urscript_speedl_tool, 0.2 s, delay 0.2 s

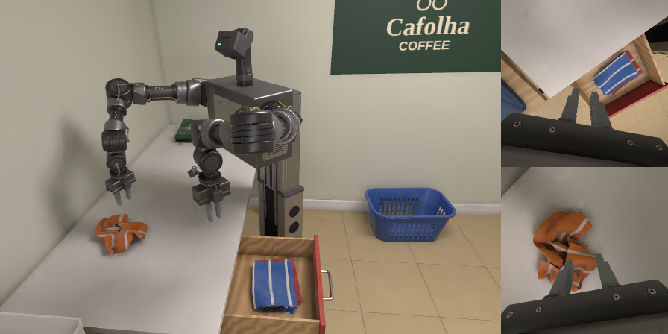R -567 769 1232, -11 98 14, 54 -6 84, 39. L -145 652 923, 0 100 1, 83 -1 56, 20. Base. Camera 1723, -2 46 89, 100 4 0

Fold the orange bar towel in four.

speedl(in_tool([0.002, -0.026, 0.039, -0.18, -0.18, 0.50]), a=5) # right
rq_move(173) # right
speedl(in_tool([0.000, 0.000, 0.000, 0.00, 0.00, 0.00]), a=5) # left
rq_move(209) # left
set_base([0.000, 0.000, 0.00])
